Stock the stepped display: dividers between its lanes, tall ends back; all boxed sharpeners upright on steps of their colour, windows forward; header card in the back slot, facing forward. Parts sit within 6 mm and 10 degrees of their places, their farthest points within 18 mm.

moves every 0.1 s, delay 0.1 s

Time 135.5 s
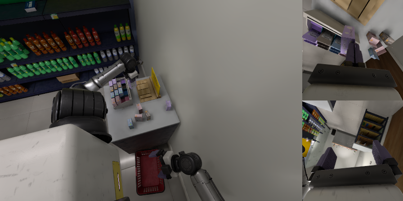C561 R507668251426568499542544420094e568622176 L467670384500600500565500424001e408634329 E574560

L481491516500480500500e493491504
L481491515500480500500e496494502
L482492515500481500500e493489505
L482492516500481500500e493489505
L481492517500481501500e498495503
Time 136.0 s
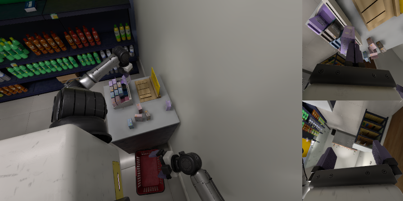C561 R507668251426568499542544420094e568622176 L457666393500600500588500452001e405629331 E574560

L482494515500480501500e501500501
L482494515500480500500e501500501
L481495516501481500500e496492504
L482495516501481500500e494488506
L482496516500481500500e497492505
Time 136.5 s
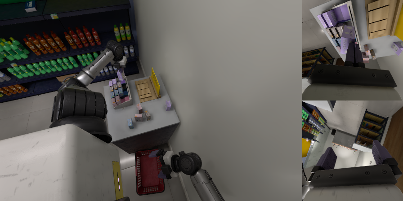C561 R507668251426568499542544420094e568622176 L448663400500600500599500483001e404627333 E574560

L482499515500481500500
L482501515500481500500
L484504514500482500500
L486508512500485501500
L490511508500490501500
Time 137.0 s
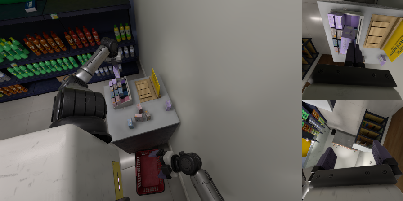C561 R507668251426568499542544420094e568622176 L438663409500600500598500521001e404625335 E574560

L495511504500495500500
L498508502501498500500
L499504501
hold
L500500500
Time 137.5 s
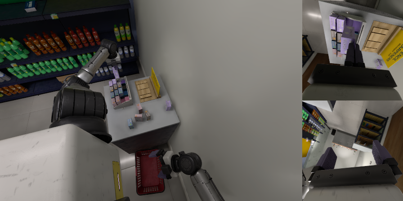C561 R507668251426568499542544420094e568622176 L436667411500600500596500528001e406626335 E574560

hold
L500504500
L501510500
L502519500500499500500
L501529500
L500536500
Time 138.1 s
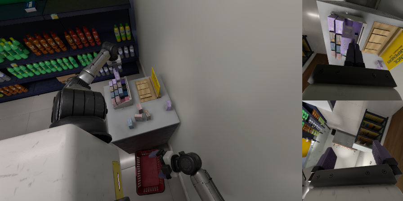C561 R507668251426568499542544420094e568622176 L437673411500600500596500529001e407628334 E574560

L500538499
L500534500
L498529500
L498523500
L499518499
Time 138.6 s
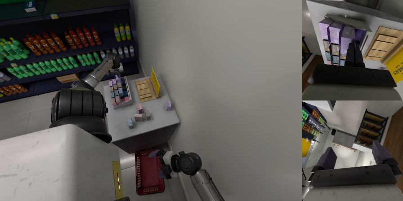C561 R507668251426568499542544420094e568622176 L436691411500600500596500529001e412633333 E574560

L500512500
L500508500
L500504500500500500521
L500502500
hold
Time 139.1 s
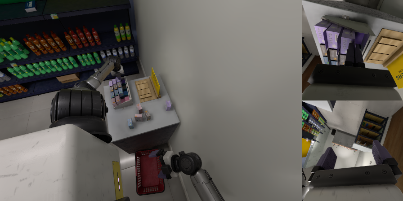C561 R507668251426568499542544420094e568622176 L436696411500600500596500529001e414634333 E574560

hold
hold
hold
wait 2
L500491500
L500480499500501500500
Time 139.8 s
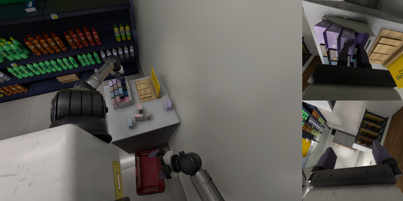C561 R507668251426568499542544420094e568622176 L436696411500600500596500529022e414634333 E574560

L502470494500504501500
L506466487500508500500
L511474479500513500500
L514486473499517500500
L515494470499519500500e484498486
